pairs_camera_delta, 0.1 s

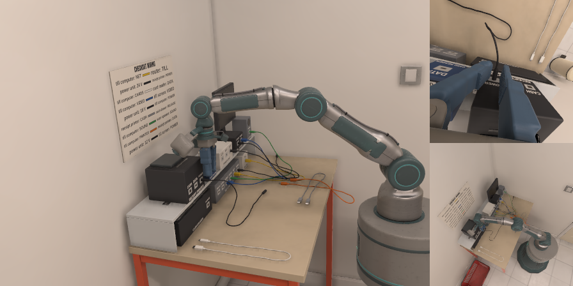R -24 110 1510, 8 96 25, -38 27 -89, 19. Base. Camera 1594, -8 -95 -31

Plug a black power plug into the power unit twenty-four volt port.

position x=+26 y=-6 z=-12 | base forward=+0 left=+0 turn_left=+0.0
